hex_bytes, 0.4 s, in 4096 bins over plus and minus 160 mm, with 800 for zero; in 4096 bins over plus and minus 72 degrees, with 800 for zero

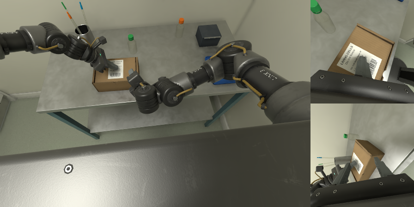R -83 535 375, -27 56 79, 53 77 -36, 70. L -203 584 476, 54 82 20, 34 0 -94, 0. Base. Camera 688, 0 91 42, 100 0 0

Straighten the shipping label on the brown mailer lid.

84C81B7E07F67F07D75DC81F86579F800800800FFF800800800
